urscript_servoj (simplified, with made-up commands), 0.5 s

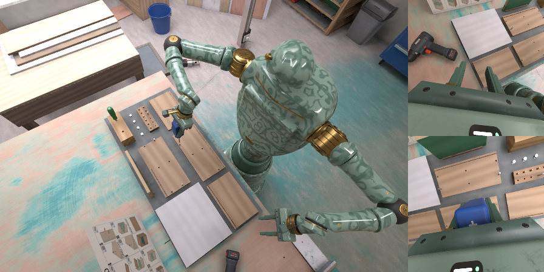R joints 102 57 -98 130 101 -99 110, 433 -231 248, 35 -4 -94, -9 -100 1, 42. L joints -31 81 32 131 101 -60 10, 407 323 246, 49 -41 -77, -64 -77 0, 45. Torso joints 368. Base. Camera 665 216 1183, -30 -33 -89, -78 62 4
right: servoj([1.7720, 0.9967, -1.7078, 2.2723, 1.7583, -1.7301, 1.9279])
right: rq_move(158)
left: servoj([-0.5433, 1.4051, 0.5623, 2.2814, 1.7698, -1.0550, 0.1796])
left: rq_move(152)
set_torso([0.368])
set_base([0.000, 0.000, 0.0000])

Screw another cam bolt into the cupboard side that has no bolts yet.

right: servoj([1.7990, 0.4915, -1.7618, 2.1749, 1.8005, -1.7861, 2.3595])
right: rq_move(182)
left: servoj([-0.5438, 1.4028, 0.5625, 2.2810, 1.7713, -1.0555, 0.1771])
set_base([0.000, 0.000, -0.0001])
